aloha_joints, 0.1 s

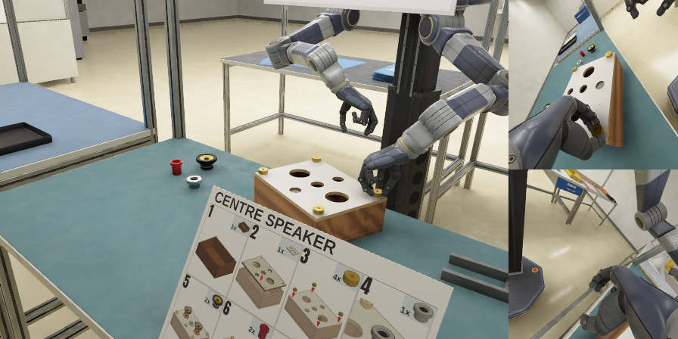R joints -5 69 -78 71 98 -76 -62, 346 163 1002, 0 0 -100, -67 74 0, 50, tips 14 14 124, 23 79 125, 6 80 125, -10 40 66, -22 39 59. L joints 71 64 -81 63 99 -74 -76, 495 397 935, 0 -1 -100, -51 86 -1, 16, tips 20 -30 124, 23 -63 126, 6 -59 125, -10 -43 56, -22 -42 51. Torso joints 670. Base. Camera 1300 1060 1433, -50 -76 -41, -84 55 1
[1.246, 1.119, -1.415, 1.101, 1.730, -1.287, -1.318, 0.16, 0.020, -0.030, 0.124, 0.023, -0.063, 0.126, 0.006, -0.059, 0.125, -0.010, -0.043, 0.056, -0.022, -0.042, 0.051, -0.092, 1.211, -1.354, 1.238, 1.719, -1.319, -1.083, 0.52, 0.014, 0.014, 0.124, 0.023, 0.079, 0.125, 0.006, 0.080, 0.125, -0.010, 0.040, 0.066, -0.022, 0.039, 0.059, 0.670, 0.000, 0.000, 0.000]

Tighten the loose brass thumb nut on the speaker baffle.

[1.243, 1.122, -1.415, 1.096, 1.732, -1.295, -1.327, 0.00, 0.016, -0.061, 0.111, 0.020, -0.040, 0.116, 0.005, -0.047, 0.120, -0.011, -0.043, 0.056, -0.021, -0.041, 0.051, -0.093, 1.211, -1.354, 1.239, 1.718, -1.319, -1.082, 0.53, 0.014, 0.014, 0.124, 0.023, 0.079, 0.125, 0.006, 0.080, 0.125, -0.010, 0.040, 0.066, -0.022, 0.039, 0.059, 0.670, 0.000, 0.000, 0.000]
